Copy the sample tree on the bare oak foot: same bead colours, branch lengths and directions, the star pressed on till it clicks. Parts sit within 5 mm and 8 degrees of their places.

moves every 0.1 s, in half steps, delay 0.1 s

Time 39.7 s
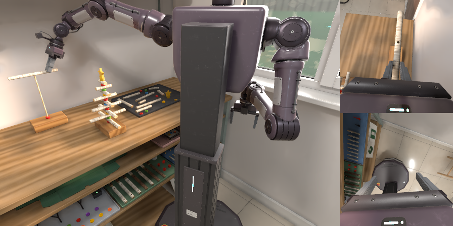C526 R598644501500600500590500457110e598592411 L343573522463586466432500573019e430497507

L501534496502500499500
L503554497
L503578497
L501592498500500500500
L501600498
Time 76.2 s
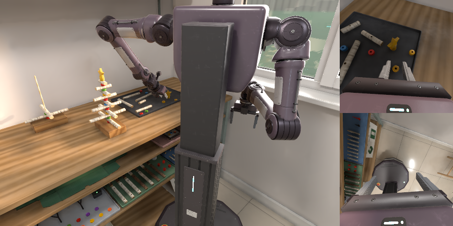C526 R598644501500600500590500457110e598591411 L490636581536574557585500447032e431522517

L499498496
hold
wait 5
L501510498
L503524497498498501500
L503528497
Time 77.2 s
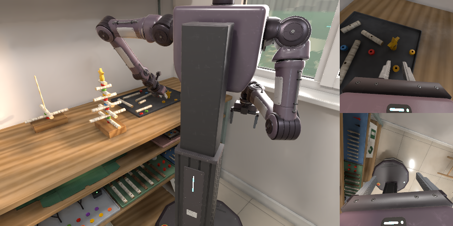C526 R598644501500600500590500457110e598591411 L490637581536574557585500447032e431522517

L501522498
L499516496
L499508498
L501504498
hold
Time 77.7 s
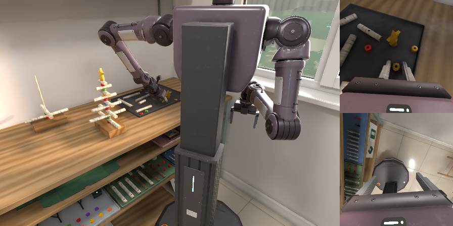C526 R598644501500600500590500457110e598591411 L490643581535575557585500447032e432527518

hold
hold
L499498498500500500468
hold
hold
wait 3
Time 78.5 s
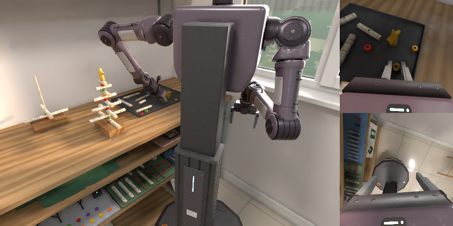C526 R598644501500600500590500457110e598591411 L490643581535575556585500447020e432527518

L501486496
L499466496
L483446492502498499500
L458434485502494499500
L438432480500484500500
